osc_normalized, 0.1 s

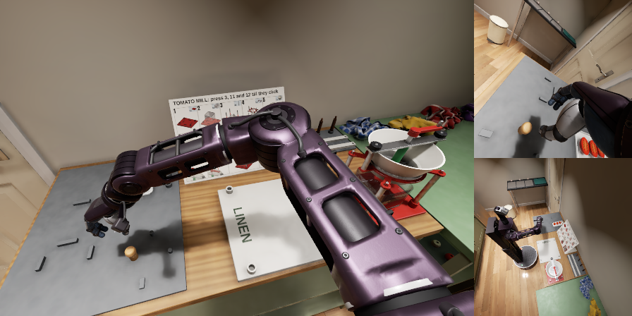R 453 189 145, 0 0 -100, 26 96 0, 37, tips 13 15 104, 20 65 105, 5 65 105, -9 34 55, -18 33 50. Base. Head -14 41. Camera 133 -21 591, 73 -18 -66, -24 -97 0

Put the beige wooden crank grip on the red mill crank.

[0.000, -0.001, -0.065, 0.000, 0.000, 0.000, 0.07, 0.000, 0.000, 0.000, 0.000, 0.000, 0.000, 0.000, 0.000, 0.000, 0.000, 0.000, 0.000, 0.000, 0.000, 0.000, 0.000, 0.000, 0.000, 0.000, 0.000]
